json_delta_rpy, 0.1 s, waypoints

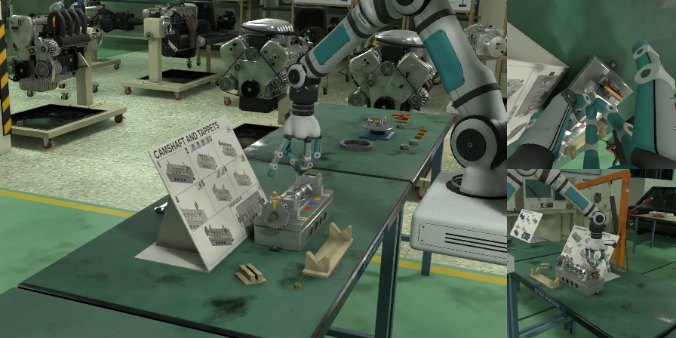R 550 -230 136, 0 0 -100, -98 22 0, 1, tips 0 -7 144, 92 -30 144, 7 6 144, -6 8 145, -93 -30 144. Base. Camera -54 1502 674, 38 -88 -29, -92 -40 3

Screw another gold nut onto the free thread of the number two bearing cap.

{"arm": {"position": {"x": -0.6, "y": 0.4, "z": -2.5}, "rotation": {"roll": -0.2, "pitch": -0.1, "yaw": 0.6}, "grip": 0.14, "thumb": {"thumb_x": 0.0, "thumb_y": -13.6, "thumb_z": 2.5}, "index": {"index_x": 19.4, "index_y": -6.1, "index_z": -13.3}, "middle": {"middle_x": 5.5, "middle_y": 10.0, "middle_z": 2.0}, "ring": {"ring_x": -5.5, "ring_y": 8.5, "ring_z": 1.4}, "little": {"little_x": -14.3, "little_y": -4.8, "little_z": -9.3}}, "base": {"forward": 0.4, "left": 0.1, "turn_left": 0.0}}
